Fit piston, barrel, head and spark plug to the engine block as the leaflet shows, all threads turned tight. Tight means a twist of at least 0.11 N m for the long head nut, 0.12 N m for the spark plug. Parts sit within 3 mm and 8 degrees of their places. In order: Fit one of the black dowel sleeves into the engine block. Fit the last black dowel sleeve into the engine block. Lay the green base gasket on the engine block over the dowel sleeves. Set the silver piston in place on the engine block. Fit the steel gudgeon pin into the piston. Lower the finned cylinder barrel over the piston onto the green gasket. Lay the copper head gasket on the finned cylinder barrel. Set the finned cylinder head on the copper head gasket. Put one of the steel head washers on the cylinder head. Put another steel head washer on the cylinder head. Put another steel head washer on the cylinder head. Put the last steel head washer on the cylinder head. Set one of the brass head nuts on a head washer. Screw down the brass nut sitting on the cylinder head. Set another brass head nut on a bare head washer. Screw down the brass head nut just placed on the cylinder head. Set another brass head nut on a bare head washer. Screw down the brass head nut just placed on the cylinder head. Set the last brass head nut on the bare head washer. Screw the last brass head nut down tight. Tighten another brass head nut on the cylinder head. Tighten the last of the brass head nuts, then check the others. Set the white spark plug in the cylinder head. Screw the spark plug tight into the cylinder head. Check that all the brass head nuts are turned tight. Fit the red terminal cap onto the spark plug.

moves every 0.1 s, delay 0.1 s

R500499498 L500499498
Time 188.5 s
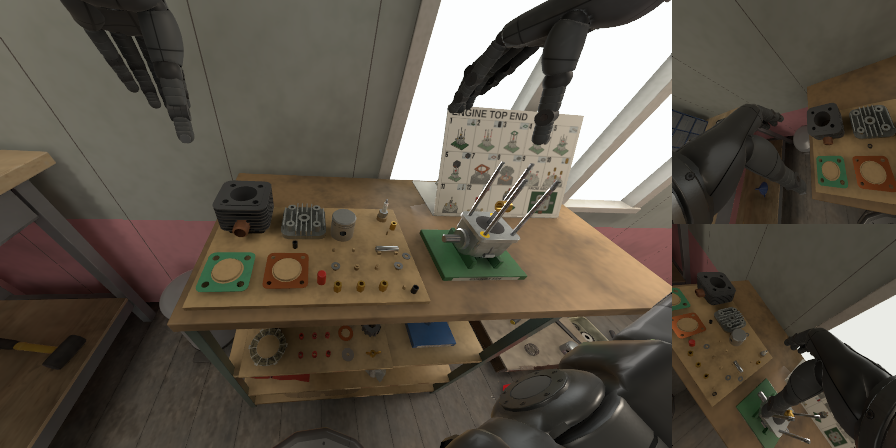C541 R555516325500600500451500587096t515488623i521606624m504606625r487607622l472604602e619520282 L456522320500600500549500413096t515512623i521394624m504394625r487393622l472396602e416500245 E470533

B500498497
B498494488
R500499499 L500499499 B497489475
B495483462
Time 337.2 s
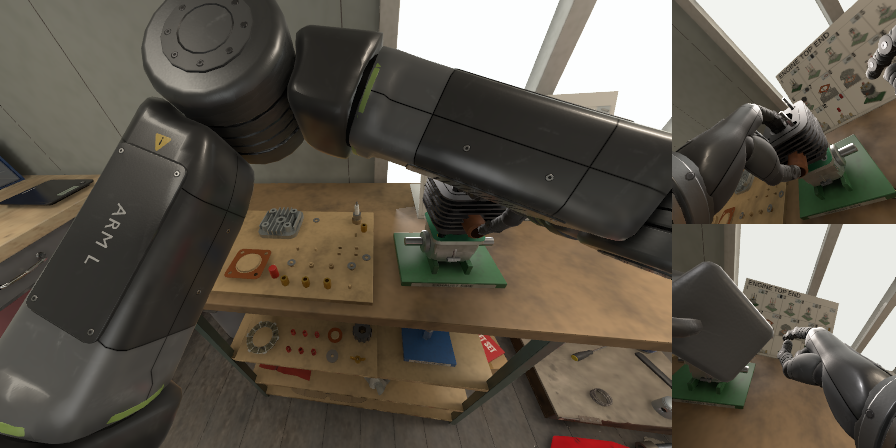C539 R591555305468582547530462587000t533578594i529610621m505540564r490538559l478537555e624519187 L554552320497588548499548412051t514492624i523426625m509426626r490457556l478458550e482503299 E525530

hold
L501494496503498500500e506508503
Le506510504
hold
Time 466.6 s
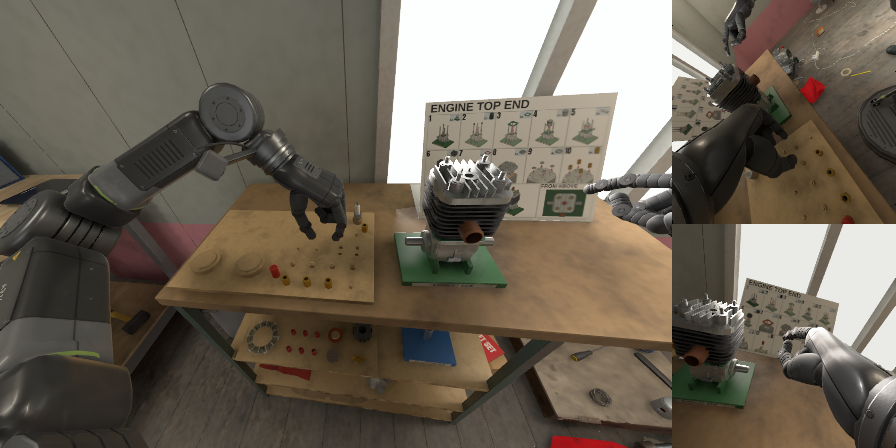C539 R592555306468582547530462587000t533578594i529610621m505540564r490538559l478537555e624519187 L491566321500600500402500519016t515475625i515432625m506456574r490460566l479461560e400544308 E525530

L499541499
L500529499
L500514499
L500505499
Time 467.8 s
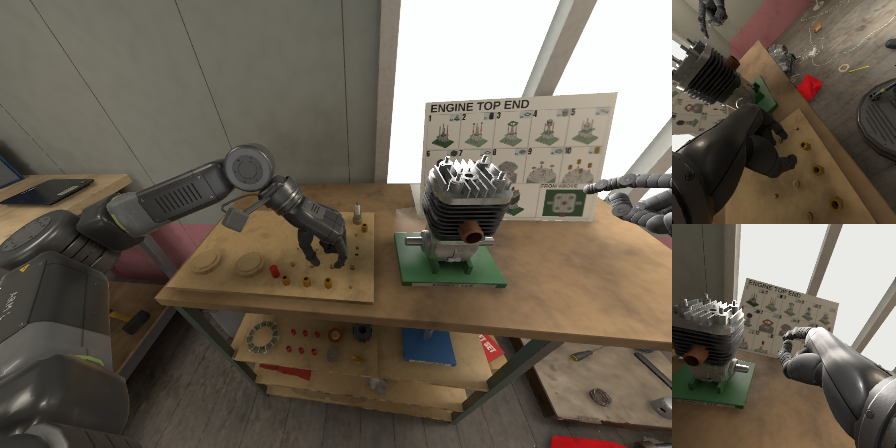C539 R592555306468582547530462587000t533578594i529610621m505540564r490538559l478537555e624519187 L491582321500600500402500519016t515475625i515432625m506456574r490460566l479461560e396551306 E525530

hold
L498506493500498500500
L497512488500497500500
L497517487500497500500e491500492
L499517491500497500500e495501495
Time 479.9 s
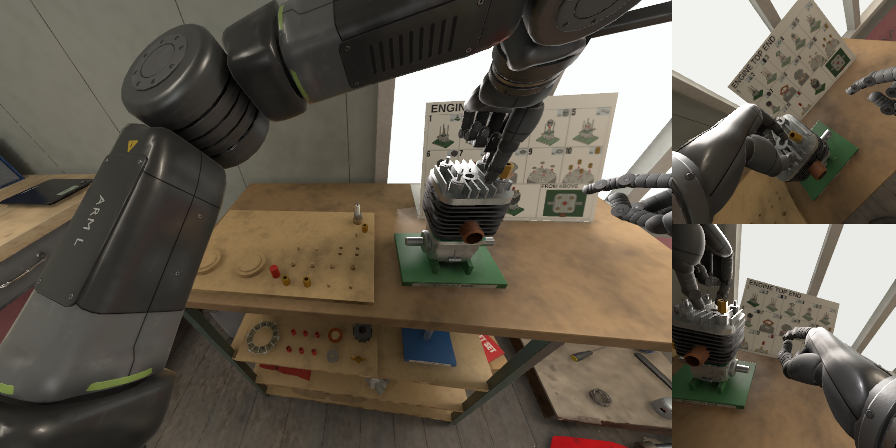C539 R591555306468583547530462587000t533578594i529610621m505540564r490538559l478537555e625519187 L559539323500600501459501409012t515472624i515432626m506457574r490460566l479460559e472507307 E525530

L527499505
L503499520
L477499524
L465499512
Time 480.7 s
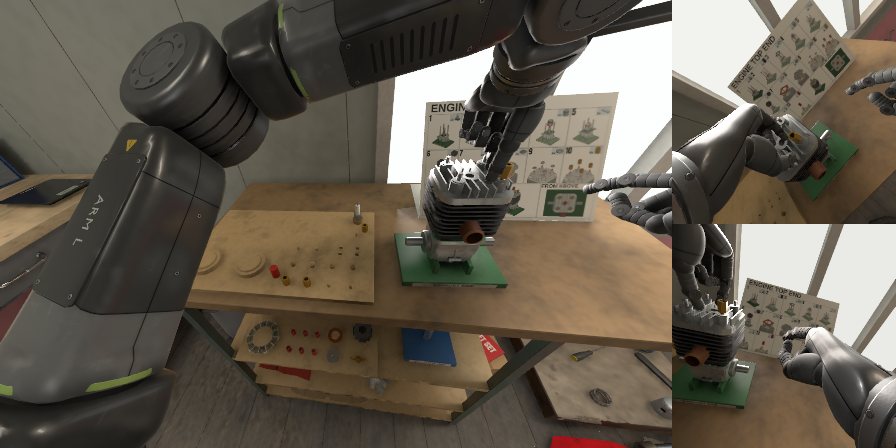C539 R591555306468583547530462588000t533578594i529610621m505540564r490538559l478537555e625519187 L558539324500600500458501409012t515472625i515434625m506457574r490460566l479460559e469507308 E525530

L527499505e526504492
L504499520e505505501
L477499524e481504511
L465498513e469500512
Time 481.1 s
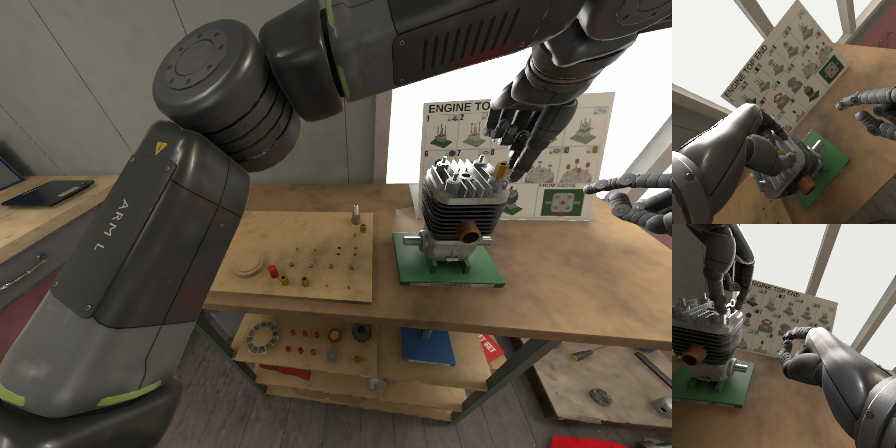C539 R591555306468582547530462587000t533578594i529610621m505540564r490538559l478537555e623519188 L563539328500600500458500409013t519473625i515434625m506457574r490460566l479460559e473508307 E525530

L469498494
L492499480t496496499
L520499475t499499500
L532499486
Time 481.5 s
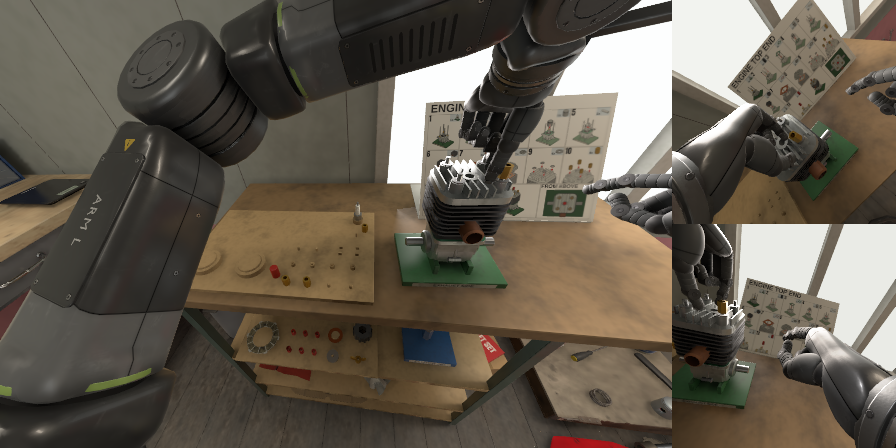C539 R591555306468583547530462588000t533578594i529610621m505540564r490538559l478537555e625519187 L558539324501600500458501409012t514472624i515434625m506457574r490460566l479460559e468507308 E525530

L526500505t501500500
L504499520
L477499525e481503510
L465498513e469498511
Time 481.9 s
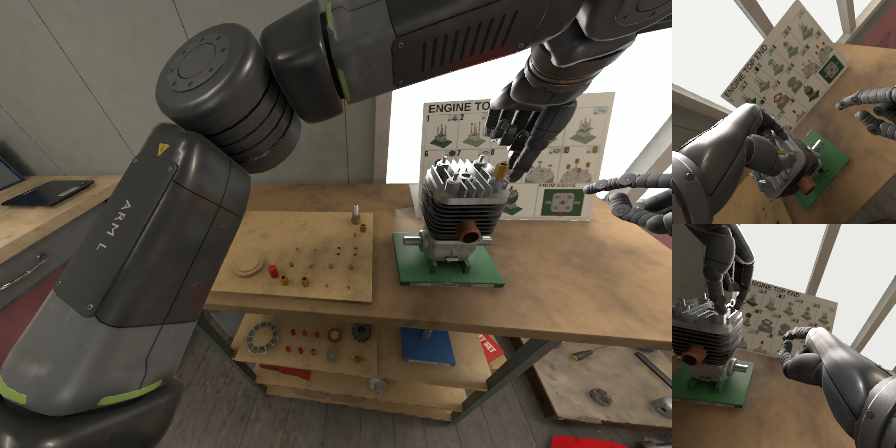C539 R591555306468582547530462587000t533578594i529610621m505540564r490538559l478537555e623519187 L564539327500600500458500409012t516472625i515434625m506457574r490460566l479460559e476508306 E525530

L470499494e474496506
L492499480t496496499e496495498
L520499475e522497490
L532498486e532500488
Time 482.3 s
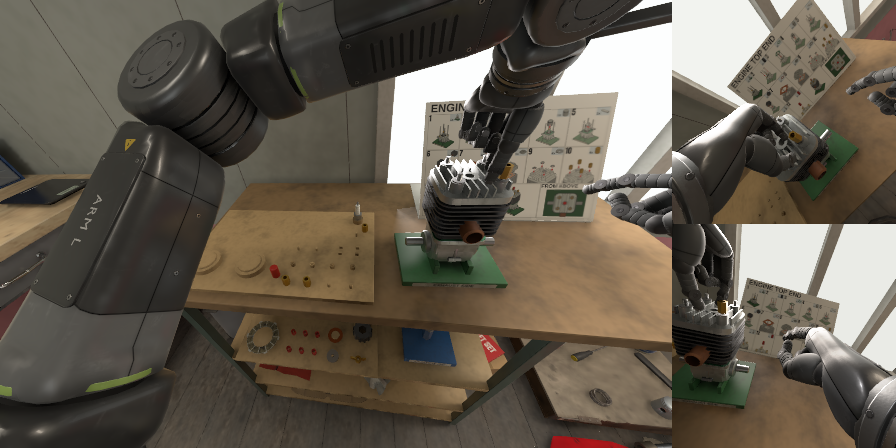C539 R591555306468583547530462588000t533578594i529610621m505540564r490538559l478537555e625519187 L558539324500600500458500409012t515472624i515434625m506457574r490460566l479460559e468507308 E525530

L527499505e526504492
L504499520e505505501
L477499524e480503510
L465499512
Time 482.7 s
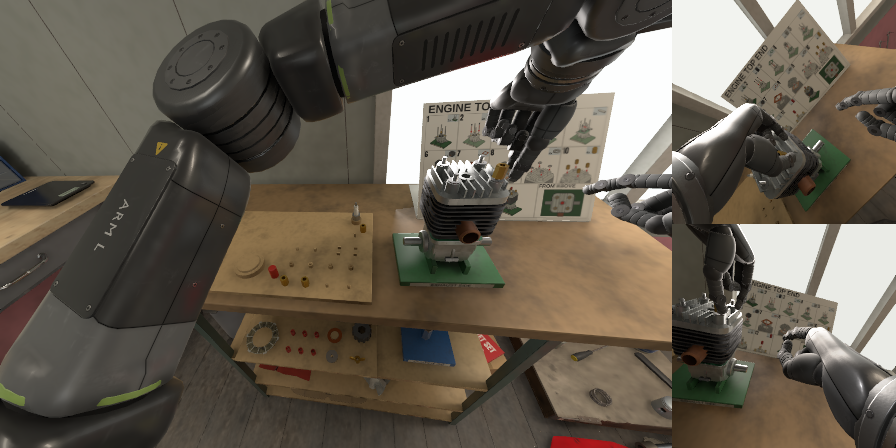C539 R591555306468582547530462587000t533578594i529610621m505540564r490538559l478537555e623519188 L564539327500600500458500409012t515472624i515434625m506457574r490460566l479460559e476507306 E525530

L469499494
L492499480
L520499475
L532499487
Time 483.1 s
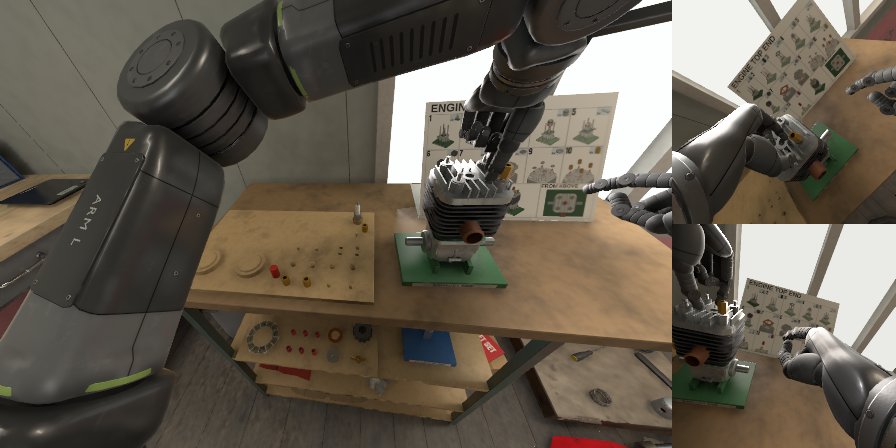C539 R591555306468583547530462587000t533578594i529610621m505540564r490538559l478537555e625519187 L560539323500600501459501409013t515472624i515432626m506457574r490460566l479460559e472506307 E525530

L526499506
L503499520
L477499524e480501509
L466499512
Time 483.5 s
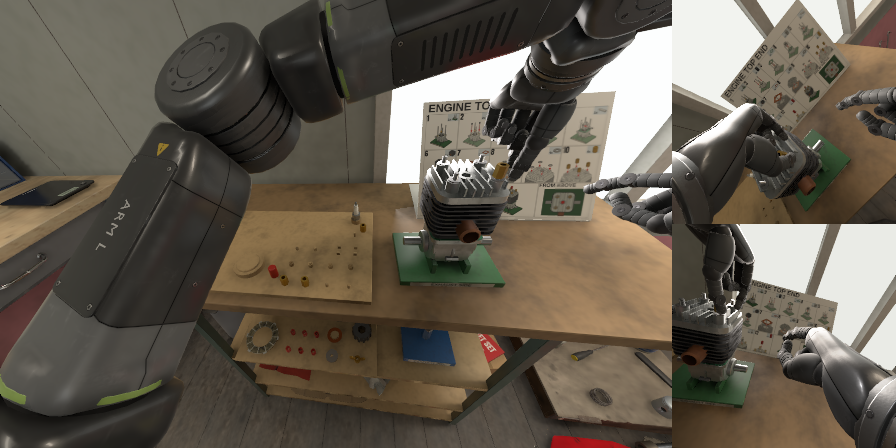C539 R591555306468582547530462587000t533578594i529610621m505540564r490538559l478537555e623519187 L564539327500600500458500409012t515472624i515434625m506457574r490460566l479460559e476508306 E525530

L470498494
L492499480
L519499475
L531499486
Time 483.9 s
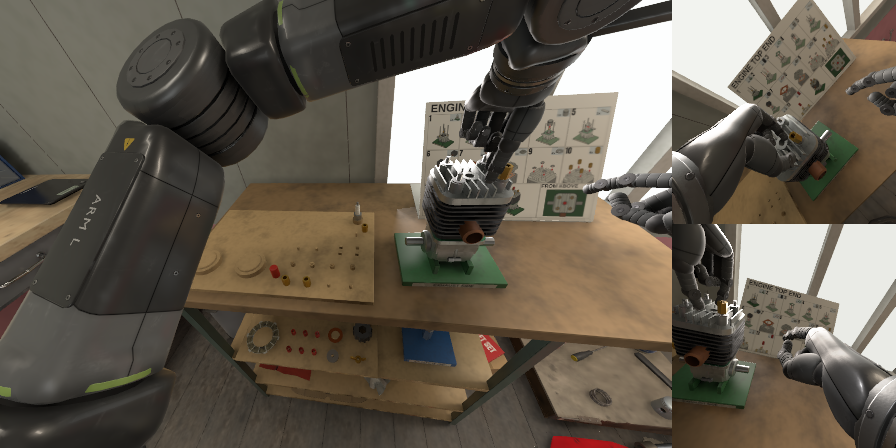C539 R591555306468583547530462587000t533578594i529610621m505540564r490538559l478537555e624519187 L559539323500600501459501409013t515472624i515432626m506457574r490460566l479460559e471506307 E525530

L527499505
L504499520
L477499524e480503510
L465499513e468498511
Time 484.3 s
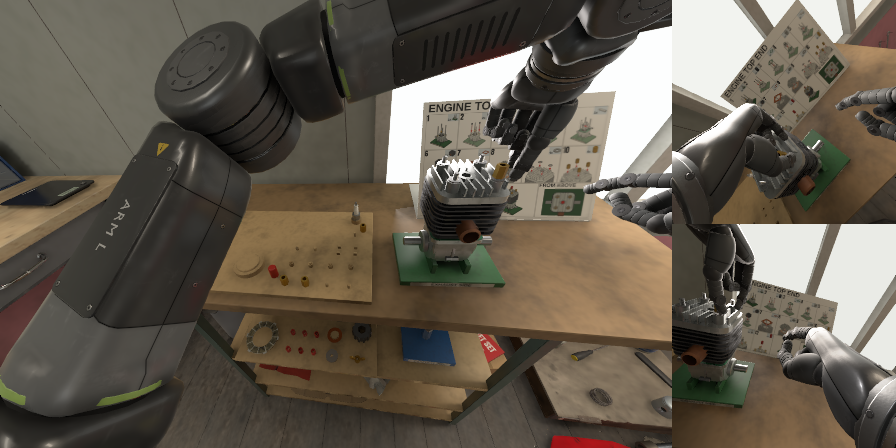C539 R591555306468582547530462587000t533578594i529610621m505540564r490538559l478537555e623519187 L564539327499600500458500409012t515472624i515434625m506457574r490460566l479460559e476508306 E525530

L470499494
L492499480
L520499475
L532499486
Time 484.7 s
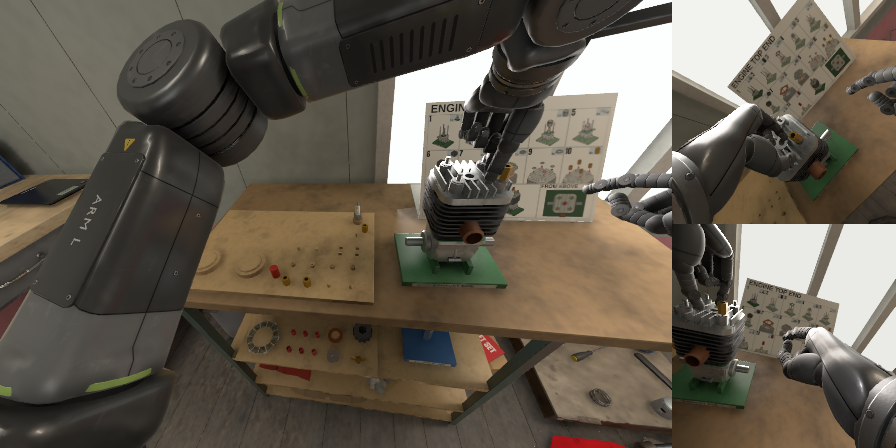C539 R592555306468583547530462587000t533578594i529610621m505540564r490538559l478537555e625519187 L559539323500600501459501409013t515472624i515432626m506457574r490460566l479460559e471506307 E525530

L527499505
L504499520
L477499524e480501509
L468499518e472500511
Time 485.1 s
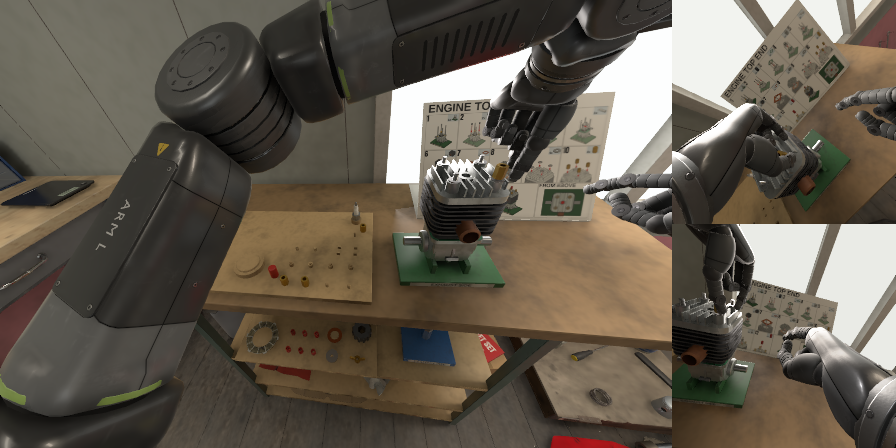C539 R591555306468582547530462587000t533578594i529610621m505540564r490538559l478537555e623519187 L564539327500600500458500409012t515472624i515434625m506457574r490460566l479460559e476508306 E525530

L477498510
L492499504t496495499
Lt500499500
hold
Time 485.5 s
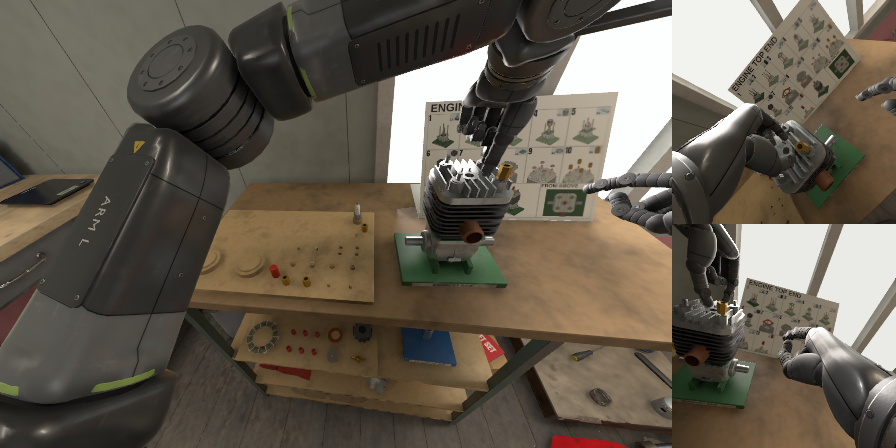C539 R591555306468582547530462587000t533578594i529610621m505540564r490538559l478537555e624519187 L558539330500600500458500409012t514472624i515434625m506457574r490460566l479460559e470508308 E525530

hold
hold
hold
L498499499
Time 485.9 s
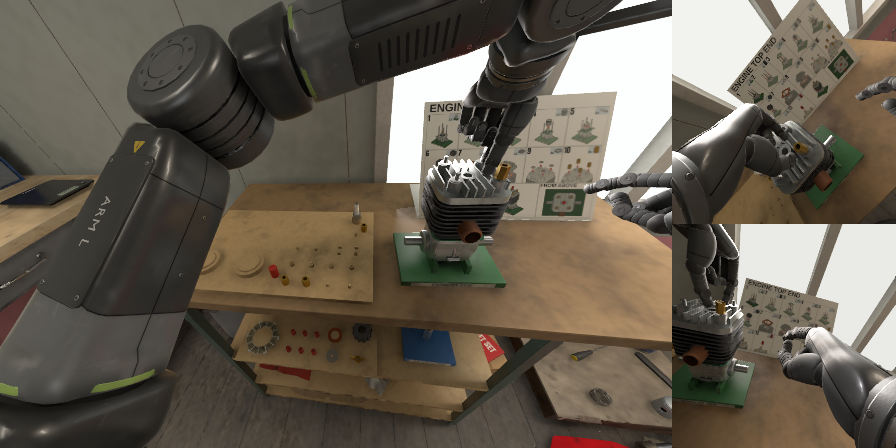C539 R591555306468582547530462587000t533578594i529610621m505540564r490538559l478537555e624519187 L558539330500600500458500409012t515472624i515434625m506457574r490460566l479460559e469508308 E525530

L498499499
hold
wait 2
L493499488
L492499478
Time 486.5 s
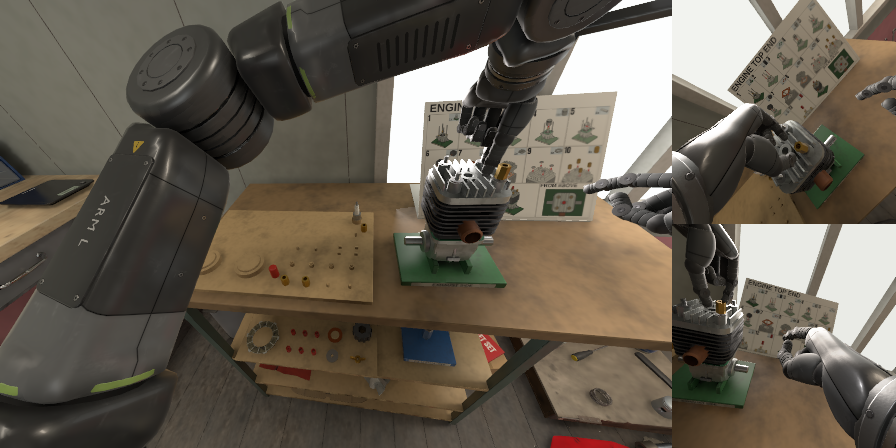C539 R591555306468582547530462587000t533578594i529610621m505540564r490538559l478537555e624519187 L557539329500600500459500409012t515472624i515434625m506457574r490460566l479460559e468507308 E525530

L507498474
L526498480
L530499498
L519500513e519504495
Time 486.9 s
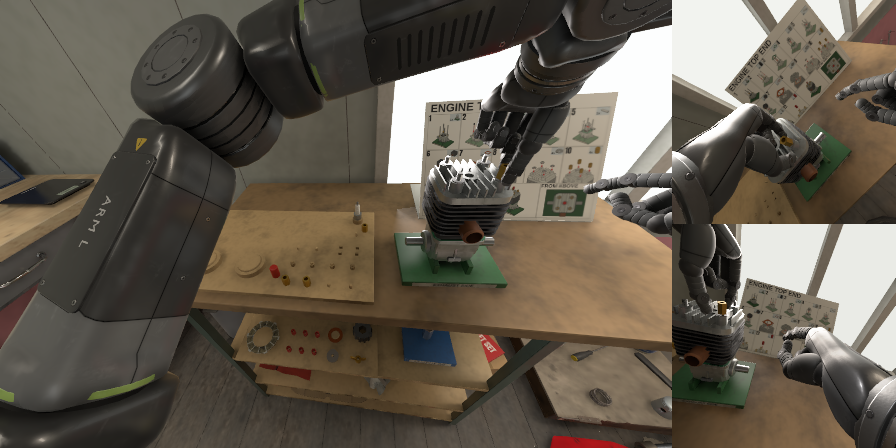C539 R591555306468582547530462587000t533578594i529610621m505540564r490538559l478537555e624519187 L563538322500600500459500409013t515472624i515431626m506457574r490460566l479460559e473506306 E525530

L491499523e492502505
L469499519e472501512
L466498502e470498510
L478499487t495496499
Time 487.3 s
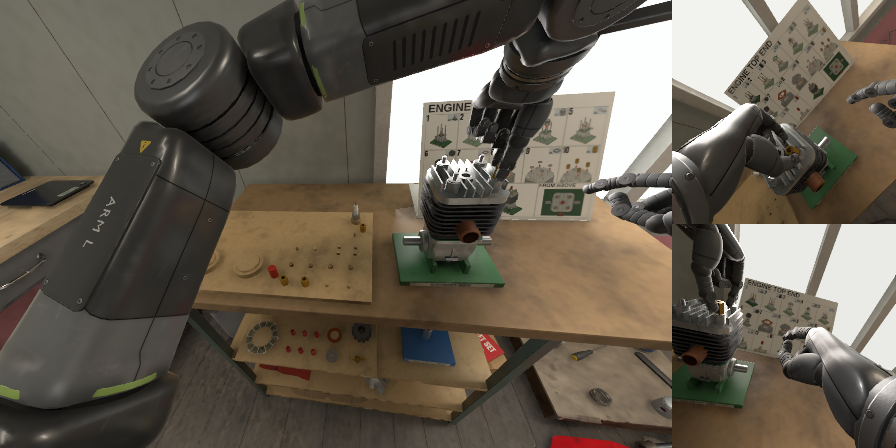C539 R591555306468582547530462587000t533578594i529610621m505540564r490538559l478537555e623519188 L558539329500600501459500409014t517475625i515434625m506457574r490460566l479460559e471507308 E525530

L507499476
L528499479
L531499497
L518500513
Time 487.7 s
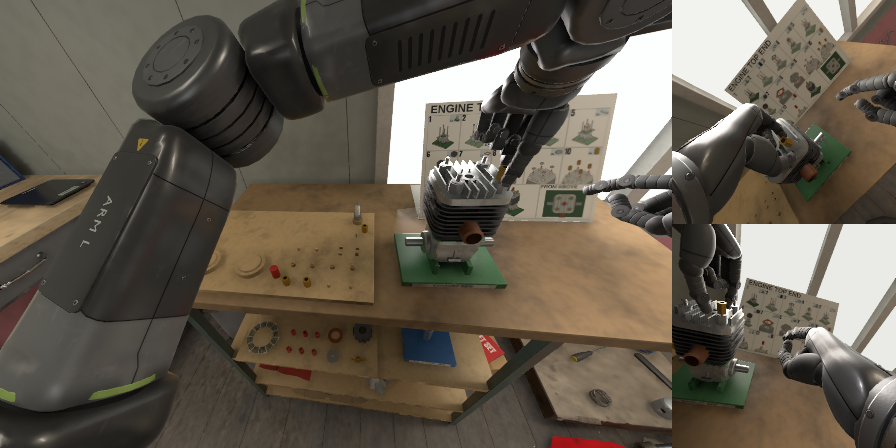C539 R592555306468582547530462587000t533578594i529610621m505540564r490538559l478537555e624519187 L563539322500600500458500409013t515472624i515431626m506457574r490460566l479460559e473506306 E525530

L490499524
L469499520e472502512
L466498502e470496508
L479498486e483494501
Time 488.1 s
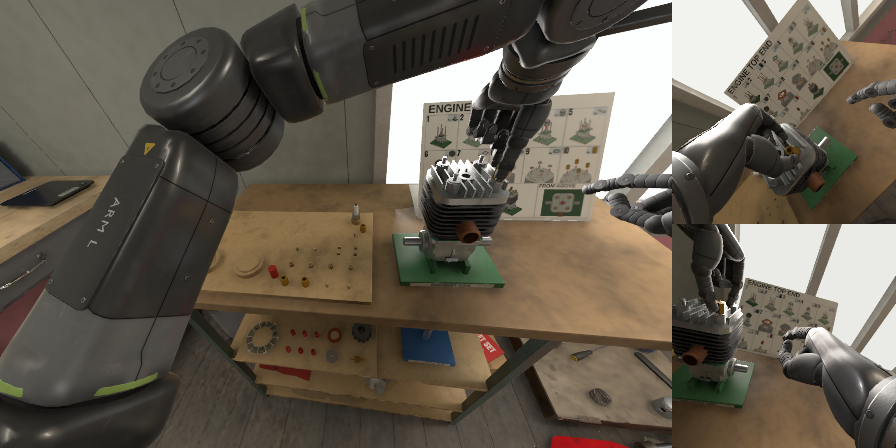C539 R591555306468582547530462587000t533578594i529610621m505540564r490538559l478537555e623519188 L559539329500600500459500409014t517475625i515434625m506457574r490460566l479460559e472508308 E525530

L507499475e510495493
L528498479e529497488
L530499497e531502490
L518500513e518505496
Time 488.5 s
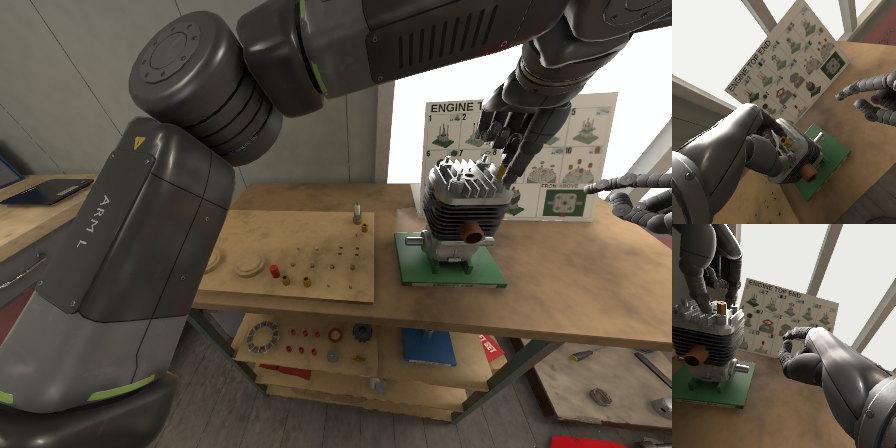C539 R591555306468582547530462587000t533578594i529610621m505540564r490538559l478537555e624519187 L564539322500600500458500409012t515472624i515433625m506457574r490460566l479460559e476506305 E525530

L490500524
L469498520
L466498502
L478499486
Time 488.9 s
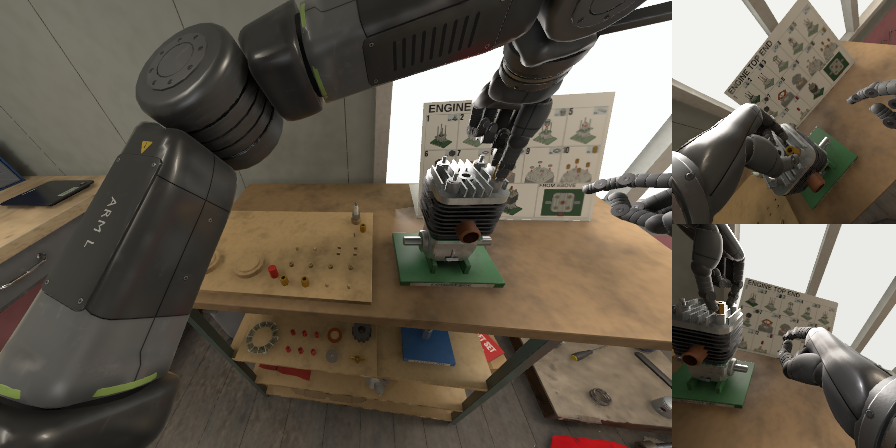C539 R591555306468582547530462587000t533578594i529610621m505540564r490538559l478537555e623519188 L558539329500600500459500409015t517475625i515434625m506457574r490460566l479460559e471508308 E525530

L507499475
L528499479e529496487
L530499497e530499488
L518499513
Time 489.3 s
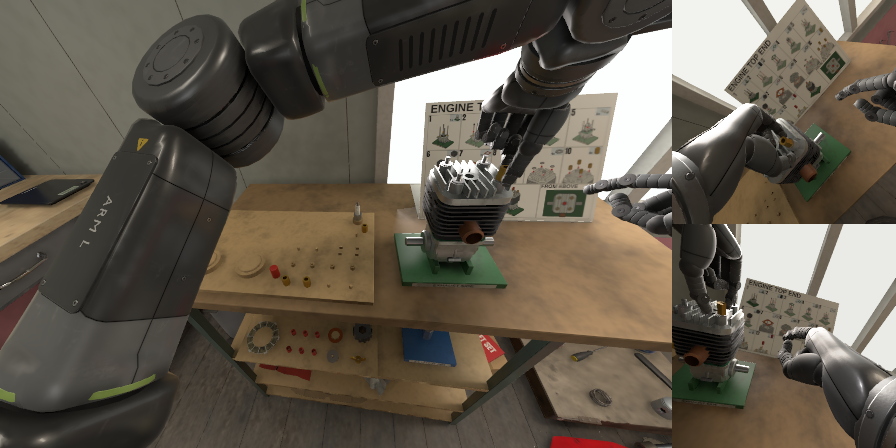C539 R592555306468582547530462587000t533578594i529610621m505540564r490538559l478537555e624519187 L563539321500600500458500409013t515472624i515431626m506457574r490460566l479460559e473506306 E525530

L490498524
L469499520
L466499502
L478499487
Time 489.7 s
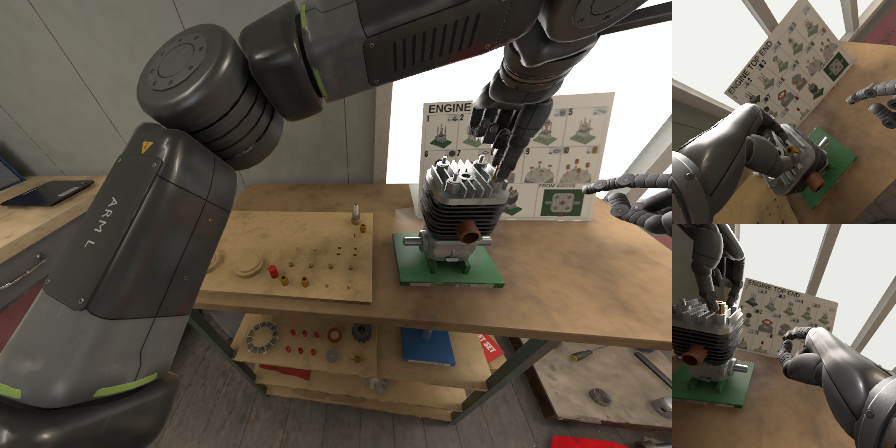C539 R591555306468582547530462587000t533578594i529610621m505540564r490538559l478537555e623519188 L559539329500600501459500409014t517475625i515434625m506457574r490460566l479460559e471508308 E525530

L507499476
L528499479e529495486
L531499496
L518499512
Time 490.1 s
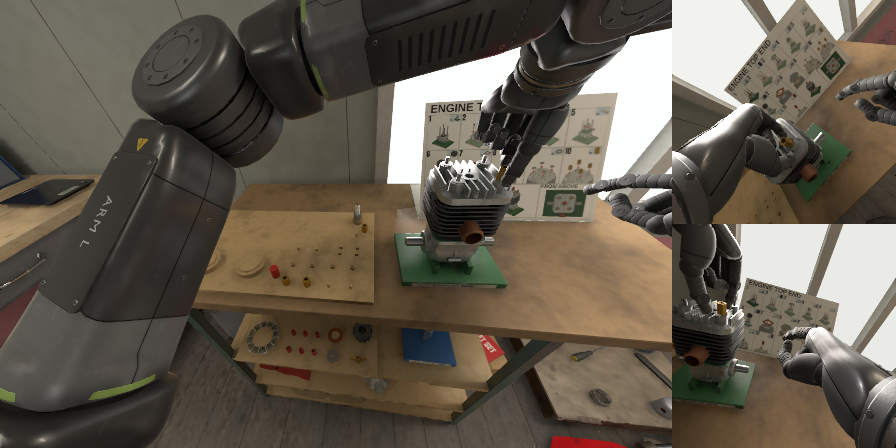C539 R591555306468582547530462587000t533578594i529610621m505540564r490538559l478537555e624519187 L564539322500600500458500409012t515472624i515433625m506457574r490460566l479460559e476506305 E525530

L490498524
L469499521
L466498502
L478499486
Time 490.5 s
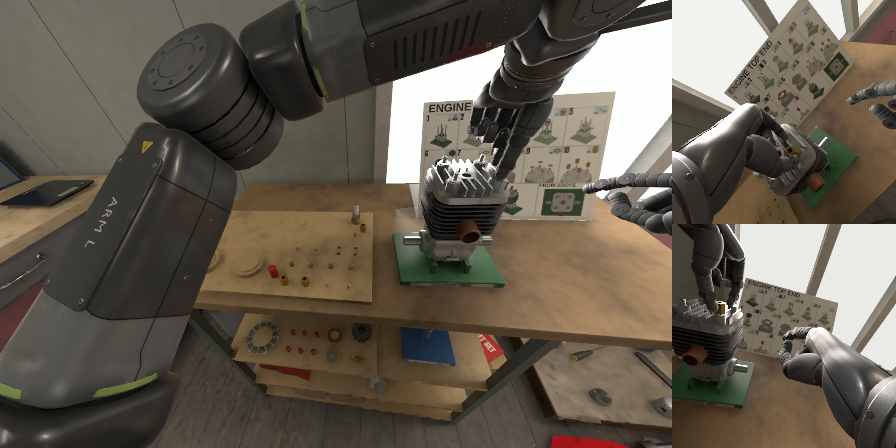C539 R591555306468582547530462587000t533578594i529610621m505540564r490538559l478537555e623519188 L559539329500600501459500409015t516475625i515434625m506457574r490460566l479460559e472508308 E525530

L507499475e509493492
L528499479e528495486
L530499497e530501489
L518500513e519506497
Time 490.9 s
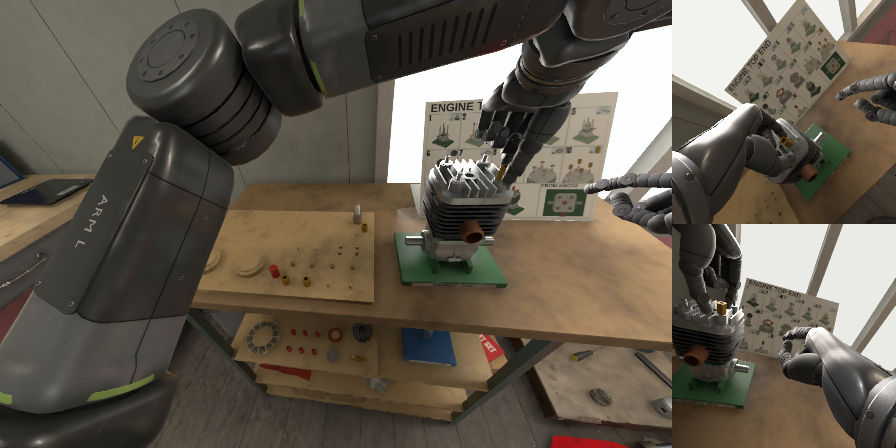C539 R591555305468582547530462587000t533578594i529610621m505540564r490538559l478537555e624519187 L563538321500600500459500409013t515472624i515431626m506457574r490460566l479460559e472506306 E525530

L490499524e493505507
L470498520e474502512
L474499505t499500500
L490498493t496495499
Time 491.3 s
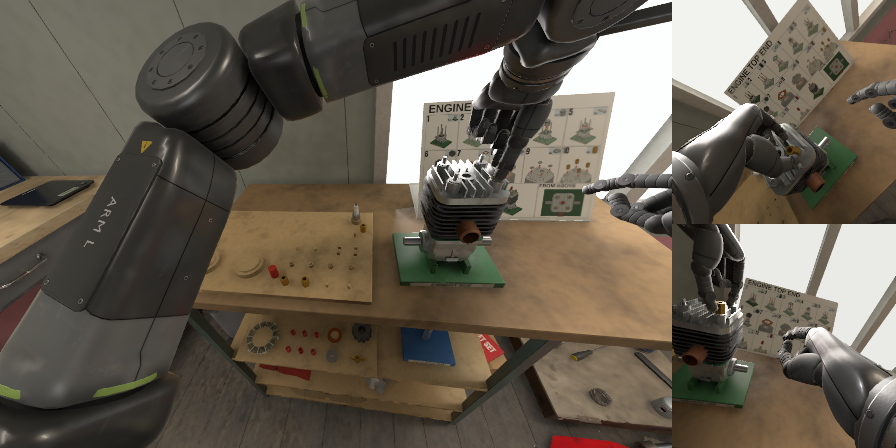C539 R591555306468582547530462587000t533578594i529610621m505540564r490538559l478537555e624519188 L558539329500600500459501409013t515474625i515434625m506457574r490460566l479460559e470507308 E525530

L506499486t500498500
L509499490t500499500
L505499496
hold
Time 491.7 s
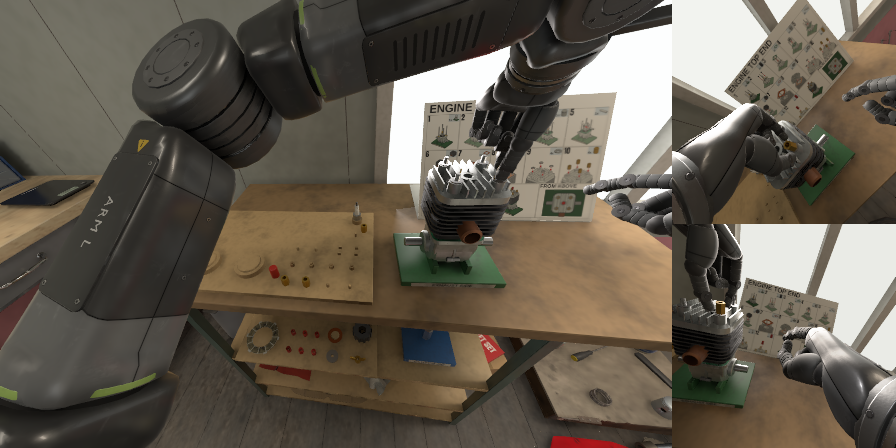C539 R591555306468582547530462587000t533578594i529610621m505540564r490538559l478537555e624519187 L561539325500600501458500409011t515472624i515434625m506457574r490460566l479460559e472507307 E525530

hold
hold
hold
hold
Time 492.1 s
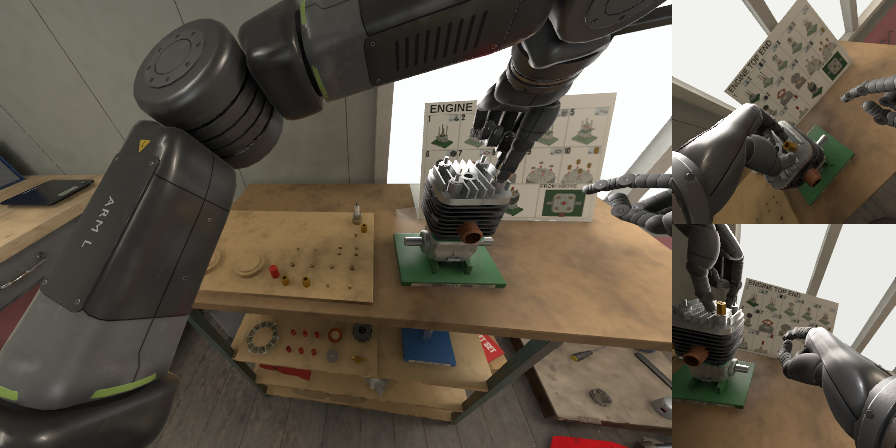C539 R591555306468582547530462587000t533578594i529610621m505540564r490538559l478537555e624519187 L561539325500600500458500409011t515472624i515434625m506457574r490460566l479460559e472507307 E525530

hold
L499499499
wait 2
L497487501t500503500i500498500
L493478503500498499500
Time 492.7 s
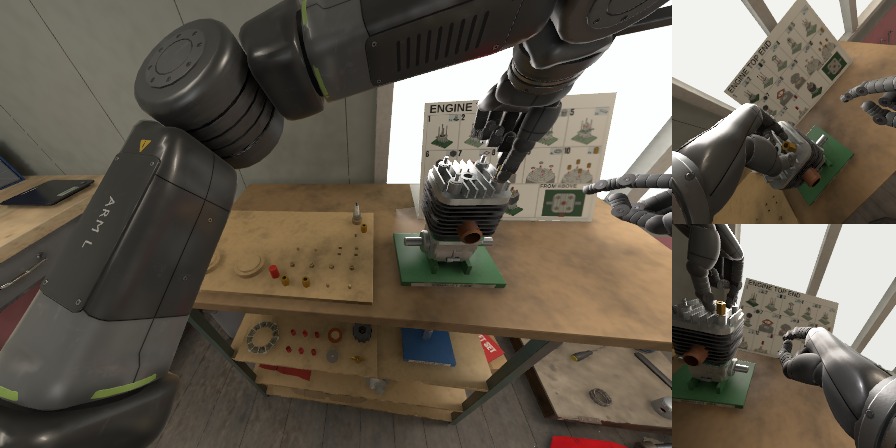C539 R591555306468582547530462587000t533578594i529610621m505540564r490538559l478537555e624519187 L561539325500600500458500409011t515472624i515434625m506457574r490460566l479460559e472507307 E525530

L478479512500492498500i500498500
L462490521500486498500e474494504
L451497528501482497500e464496507
L449502528501480497500e464499507
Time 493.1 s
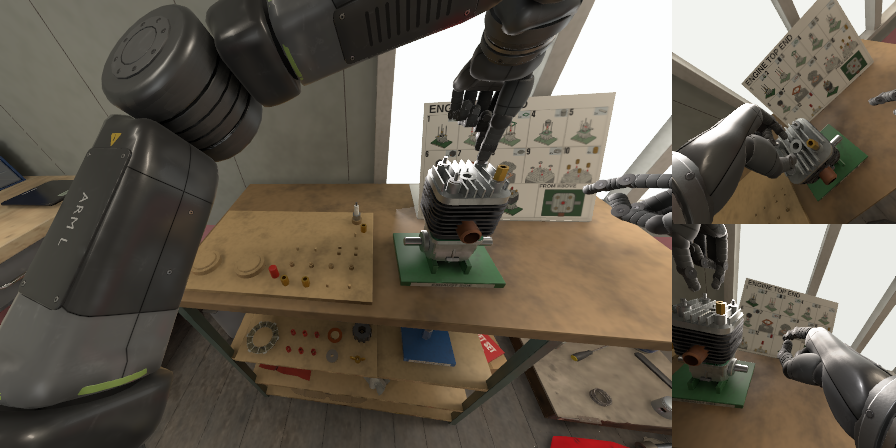C539 R591555306468582547530462587000t533578594i529610621m505540564r490538559l478537555e624519187 L551533331502600501470501404015t515475624i515432625m506457574r490460566l479460559e467505307 E525530

L451509527501478496500e466503508
L456516524501477496500
L464525520501477496500
L469533517501477497500
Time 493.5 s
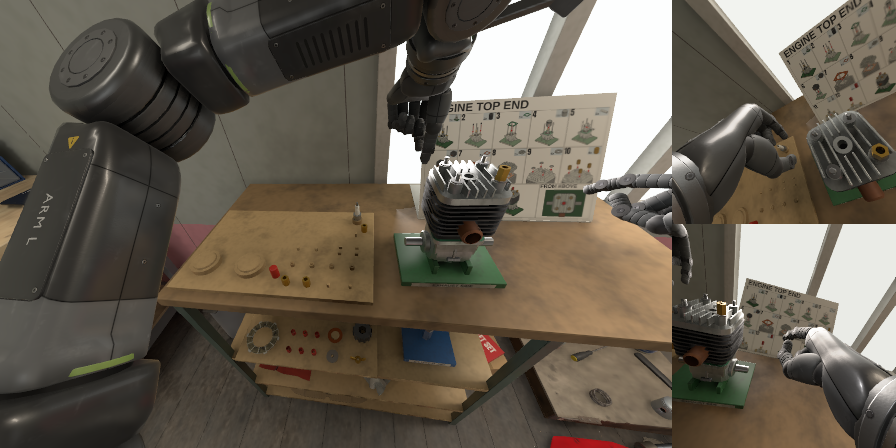C539 R591555306468582547530462587000t533578594i529610621m505540564r490538559l478537555e624519187 L533537342508600504501504400015t515475624i515432625m506457574r490460566l479460559e453505310 E525530

L474539514500477497500
L476541512500477497500
L478543511501477496500e495514508
L478542511501477496500
